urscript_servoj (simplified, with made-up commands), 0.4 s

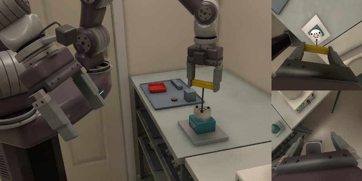R joints 27 -19 7 144 39 30 118, 322 -245 280, 47 11 -87, 8 -99 -8, 94. L joints 2 15 26 92 0 47 -105, 451 204 184, -1 0 -100, 97 -23 -1, 75. Torso joints 697. Base. Camera 601 -594 503, -41 83 -38, 91 41 -7
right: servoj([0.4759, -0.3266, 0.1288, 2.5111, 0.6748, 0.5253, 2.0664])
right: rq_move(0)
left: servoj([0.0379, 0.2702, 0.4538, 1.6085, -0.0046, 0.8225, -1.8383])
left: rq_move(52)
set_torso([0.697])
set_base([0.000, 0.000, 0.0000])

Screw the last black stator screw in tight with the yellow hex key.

left: servoj([0.0362, 0.2783, 0.4525, 1.5994, 0.0037, 0.8207, -2.7669])
left: rq_move(79)
